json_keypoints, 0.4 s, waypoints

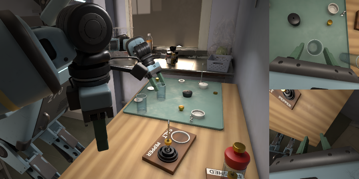R 438 -351 1041, 0 0 -100, 49 -87 0, 39. L 506 247 899, 46 -20 -86, -39 -92 0, 67. Base. Camera 579 -619 1272, -22 89 -41, 98 21 -5
{"right": {"points": [438.5, -350.6, 1161.4, 423.9, -325.3, 1041.3, 452.8, -376.7, 1041.5]}, "left": {"points": [450.8, 271.1, 1002.7, 489.0, 207.1, 899.0, 523.1, 287.1, 898.7]}, "base": [0.0, 0.0, 0.000]}

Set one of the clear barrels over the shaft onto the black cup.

{"right": {"points": [438.6, -351.1, 1161.4, 423.9, -325.2, 1041.4, 452.7, -376.7, 1041.3]}, "left": {"points": [450.7, 271.2, 1002.9, 493.8, 218.8, 899.2, 518.1, 275.8, 899.0]}, "base": [-0.1, 0.4, 0.000]}
